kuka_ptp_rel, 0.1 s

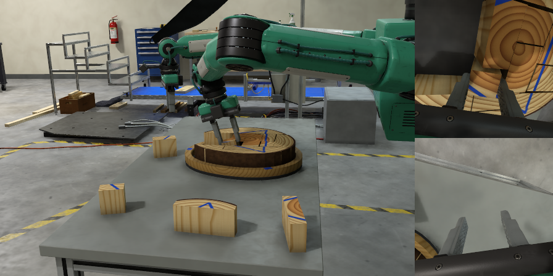R joints 96 9 -106 32 -74 86 -7, 825 -172 108, 1 -1 -100, 47 -88 1, 51. L joints 103 25 -111 94 116 -80 156, 549 80 71, -28 -2 -96, -96 -7 28, 41. Torso joints 569. Camera 243 1321 441, 28 -92 -27, -96 -28 -3

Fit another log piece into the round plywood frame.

L: PTP_REL {A1 -0.12, A2 -0.02, A3 -0.13, A4 -0.01, A5 -0.09, A6 0.18, A7 -0.04}
L: GRIP(31.6)
